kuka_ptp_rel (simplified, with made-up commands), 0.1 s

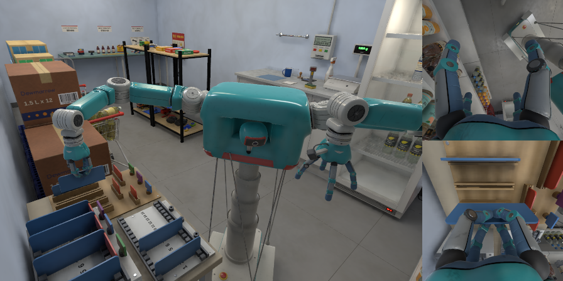R joints 60 91 -63 84 99 -84 -94, 439 -562 961, 0 1 -100, -20 98 0, 2, tips 0 -8 121, 8 0 123, 0 8 122, -8 0 122. L joints 92 72 -64 116 -70 98 -24, 389 251 1091, 0 0 -100, 0 -100 0, 126, tips 0 73 123, 73 0 123, 0 -73 123, -73 0 123. Torso joints 433. Base. Camera 1020 93 1485, -86 -24 -45, -29 96 3

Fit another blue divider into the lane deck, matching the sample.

R: PTP_REL {A1 1.87, A2 0.39, A3 -1.33, A4 4.44, A5 0.15, A6 0.28, A7 4.37}
R: GRIP(0.0)
L: PTP_REL {A1 0.23, A2 0.05, A3 0.11, A4 -0.11, A5 0.21, A6 0.20, A7 -0.03}
SET_torso({t1 -1.9})
